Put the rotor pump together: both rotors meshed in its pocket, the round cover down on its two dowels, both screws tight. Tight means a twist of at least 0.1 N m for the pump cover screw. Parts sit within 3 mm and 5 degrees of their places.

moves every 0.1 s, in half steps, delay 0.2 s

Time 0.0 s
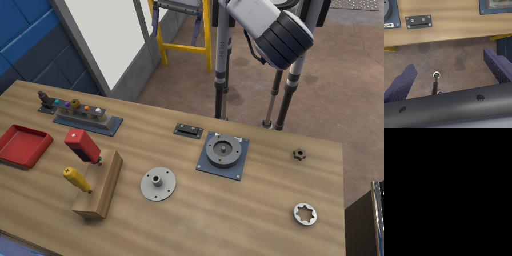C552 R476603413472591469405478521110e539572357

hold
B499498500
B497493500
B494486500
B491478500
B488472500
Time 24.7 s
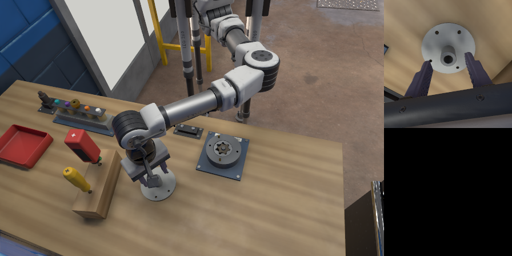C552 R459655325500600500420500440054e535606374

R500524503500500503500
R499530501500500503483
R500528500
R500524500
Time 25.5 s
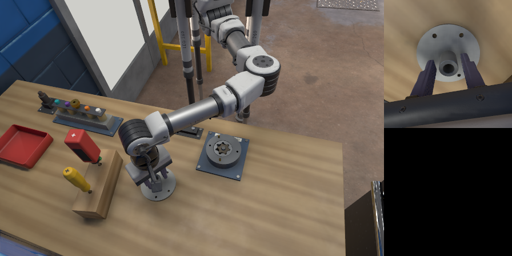C552 R459663325499600500420499440041e536610374

R500500500500500500478
hold
hold
hold
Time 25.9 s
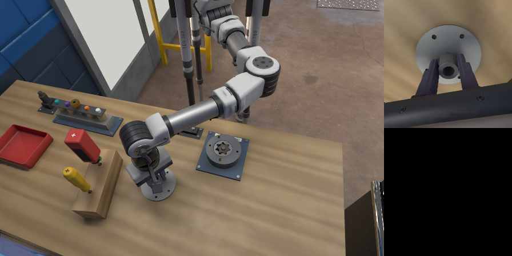C552 R459664325499600500420499440027e536611374

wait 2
R500488500499506501500
R500476500499514501500
R504464501500526500500
R506460503500538500500
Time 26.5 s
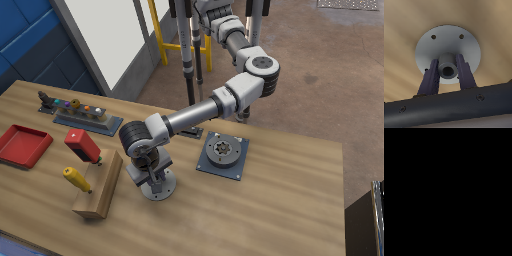C552 R459664325500600500420500440027e536610374

R512456505500550500500
R519456509500558500500
R526460513500560500500
R530464514500560500500e530496511
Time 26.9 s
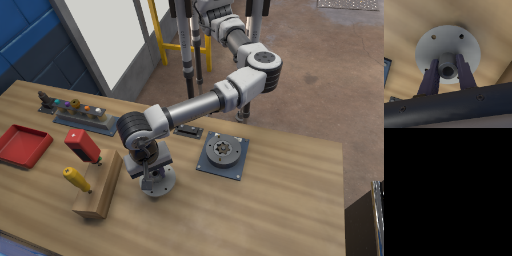C552 R460657326499600500408499460027e537607375

R536470517500560500500
R539476519500562500500
R542482519500562500500
R545484519500560500500e542482522
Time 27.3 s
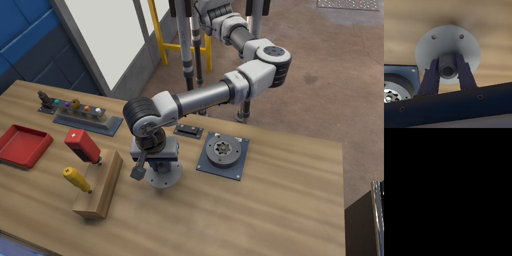C552 R467648329499600500400499509027e543605377

R545488519500560500500e544472526
R545490522500560500500
R545494522500560500500
R545496519500562500500
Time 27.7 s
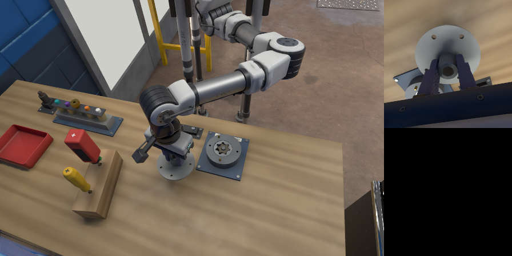C552 R476645333499600500414499552027e552601381

R546498520500562500500
R545498522500560500500e540482531
R545500522500560500500e538478532
R546500520501560499500
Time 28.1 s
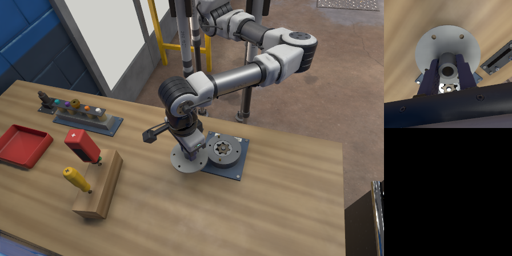C552 R484644336499600500441499581027e561602387

R546502520500560500500
R545502519500562500500
R546500520500562500500e533494532
R546502520501560499500e533480538
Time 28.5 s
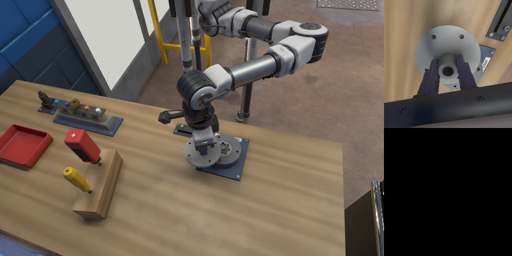C552 R495645341500600500487500599027e569601393

R543506521500558500500e531494534
R538508518500554500500e528510528
R529510513500544500500
R519512509500534500500
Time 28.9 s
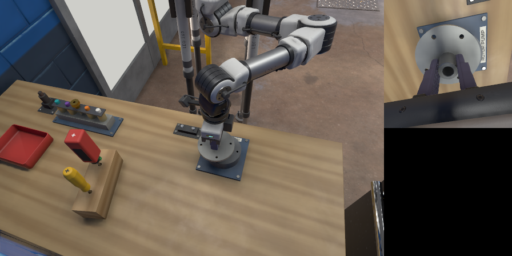C552 R505646346500600500532499595027e577600401

R510508504500520500500
hold
hold
R500498500
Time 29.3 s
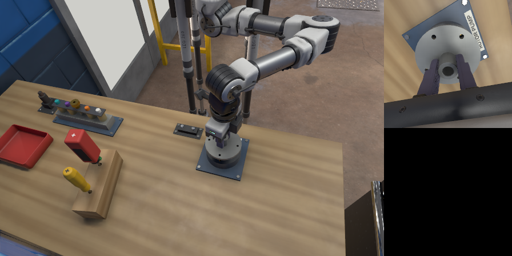C552 R510648348500600500555500584027e580603404

hold
R500502500
R500506500
R500506500
R501506501499500499500
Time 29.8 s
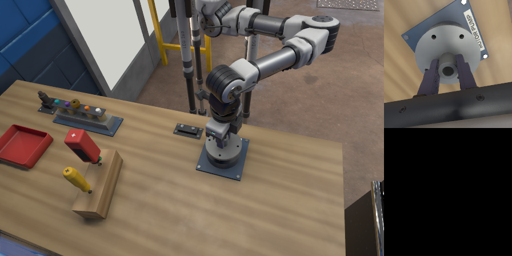C552 R510649348500600500555499583027e580603404

R500508503
R499508501
R500506500
R500504500
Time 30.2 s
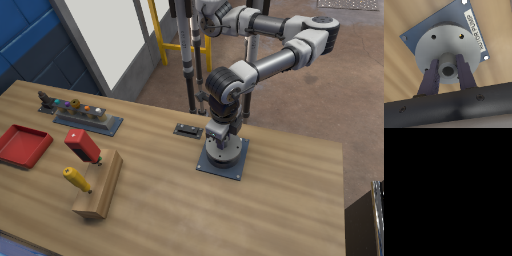C552 R510651348501600500555500583027e580604404

R500506500
R500506500
R500510500
R500510500
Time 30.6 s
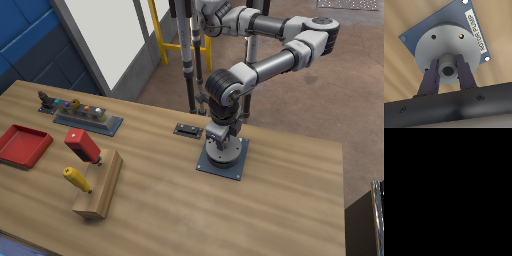C552 R510652348501600499555500583027e580604404

R500510500
R500508500
hold
hold
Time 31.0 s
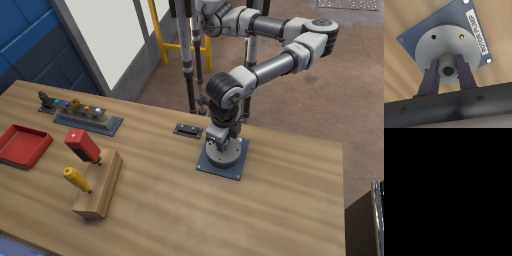C552 R510654348501600500555500583027e581606404

R500500500
hold
hold
hold
R500500500500500500521
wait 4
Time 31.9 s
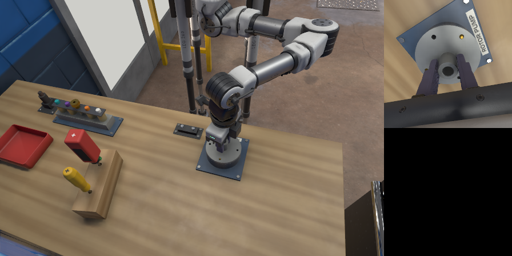C552 R510654348501600499555500583037e581606404

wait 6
R499500501
hold
hold
hold
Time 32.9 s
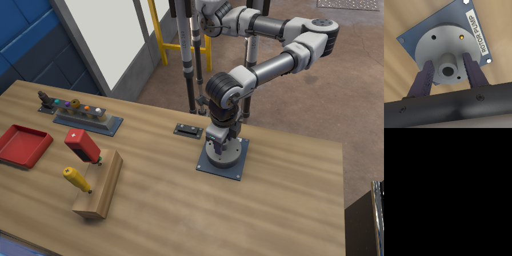C552 R510654348501600500555500583048e581606404

R500484500
R499470501501498501500
R491464510503494503500
R480468519506488508500
R467478527508482515500
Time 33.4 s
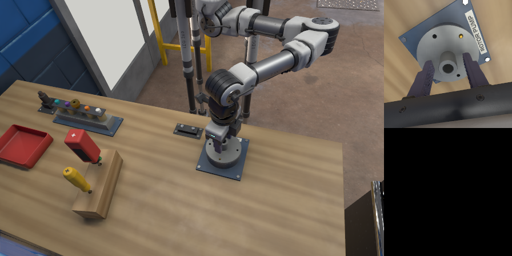C552 R510651348501600500555500584048e580604404

R459486533509478519476
R456494536511474521500
R454496536511474524500
R454498536510474525500
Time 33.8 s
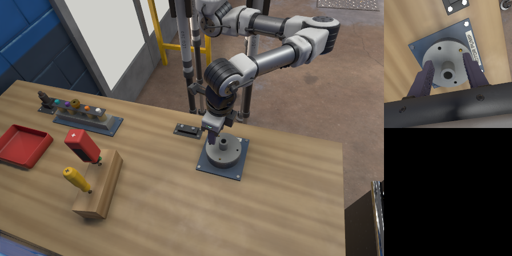C552 R504646352493600504546500589048e581604404

R455498535507474525500
R455498535507474525500
R453500533505474524500
R455504532504474525500
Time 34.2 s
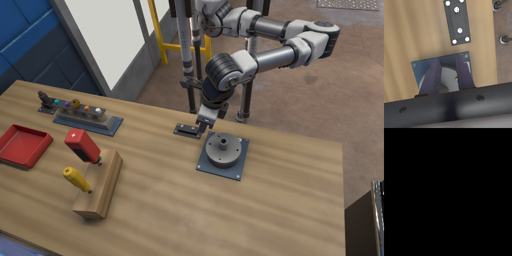C552 R494645361473596507526500597024e583610407

R456508530501474525500
R457512529501474525500
R459516530501474525500
R464524524498474526500
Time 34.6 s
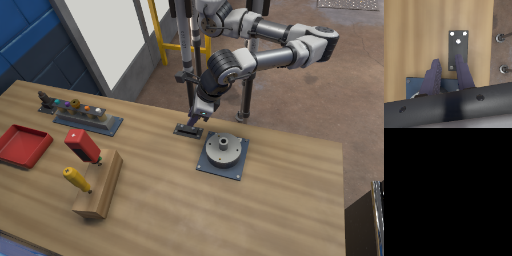C552 R484646368455589503507500600024e587617411

R470530518497476524500
R479534511498478523500
R487534505498480520500
R496520502498488511500
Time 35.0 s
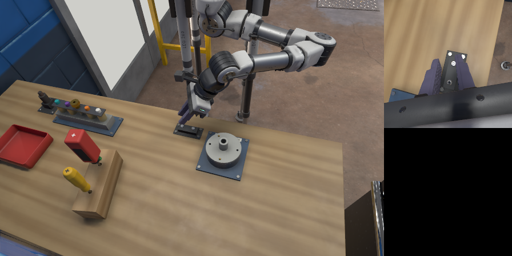C552 R476651373440579492488500599024e590627419

R499506501
hold
hold
R501508499
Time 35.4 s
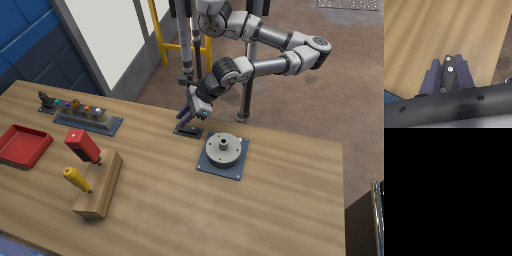C552 R475655374434573486479500598024e592634424

R501516499499500501495
R501520501
R500520503
R500518500
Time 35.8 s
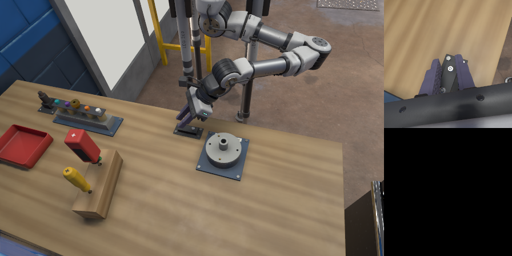C552 R475657374433573485479500598024e592635425

R500514500
R501508499
hold
hold
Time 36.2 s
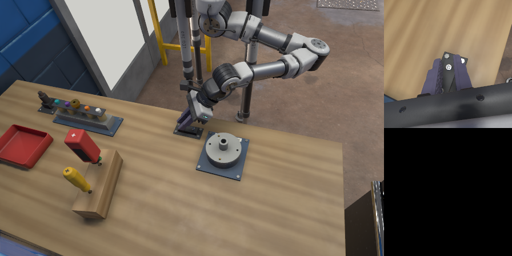C552 R475661374433573485479500598019e592637426

R500500500500500500481
hold
hold
hold
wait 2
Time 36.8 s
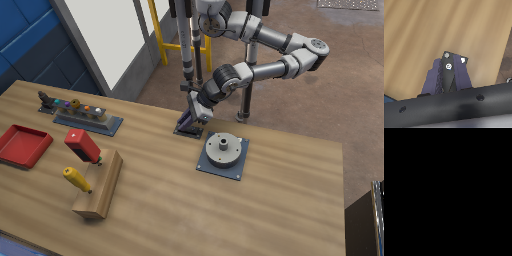C552 R475661374433573485479500598014e592638427

hold
hold
R500480500500498500500
R503460500500496500500
R513444498500486500500e510470504
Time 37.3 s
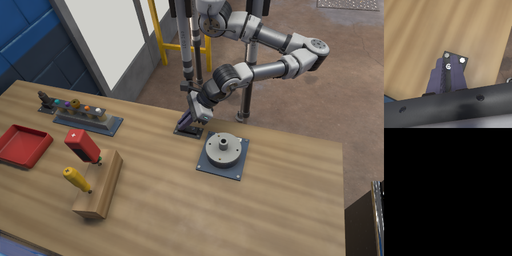C552 R475661374433573485479500598010e592638427

R527440495500474500500e514468518
R550444489500466500500e522470541
R570454483500464500500
R581470474500464500500
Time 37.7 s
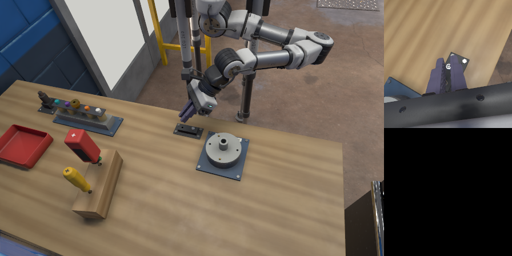C552 R479649373436573476465500594010e593632427

R583482468500464500500
R582490458500462500500
R580496448500462500500
R575500441499462499500
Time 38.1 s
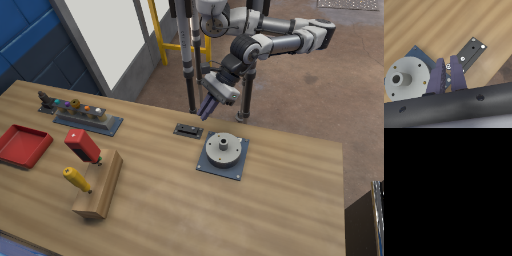C552 R496643367444573460441500581010e598628441

R569504436499462499500
R560506431500464500500
R552510431500466500500
R537514444499472499500
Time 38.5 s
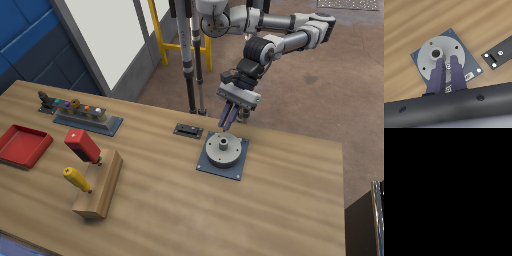C552 R510643356456573447423501564010e600626447

R525518461499480499500
R510512480500488500500
R504504493
hold
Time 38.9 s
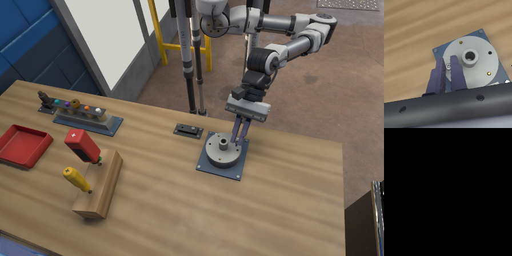C552 R519646343468573439412501547010e599625443

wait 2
R500504500
R500508500
R501510499
R501508499
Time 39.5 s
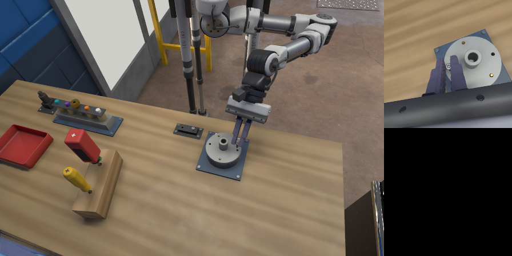C552 R519647343469573439411500546010e599625443

R501508499
R500508500
R500510500
R500510500
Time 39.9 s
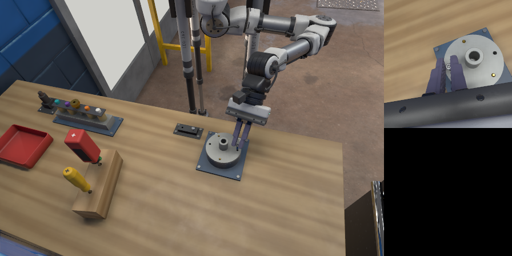C552 R519649343469573439411500546010e599626443

R500508500
R500508500
R500510500
R500510500
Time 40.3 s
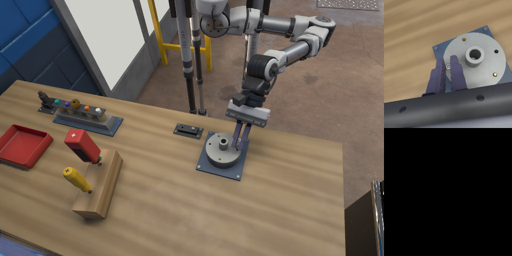C552 R519651343469573439411500546010e599627443

R500510500
R500510500
hold
R499502501
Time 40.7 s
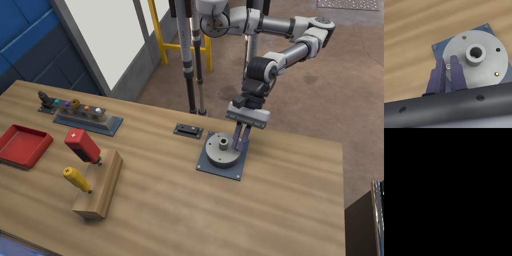C552 R519652343469573439411501546010e599629444

hold
hold
R499500501500500500510
R499500501500500500508
hold
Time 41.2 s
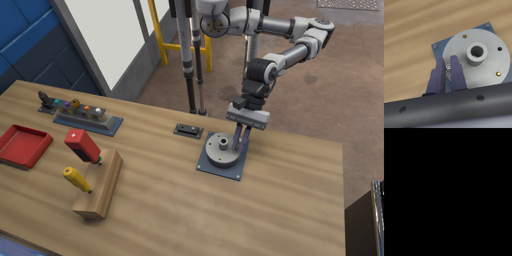C552 R519653343469573439411501545010e599629444

hold
hold
hold
hold
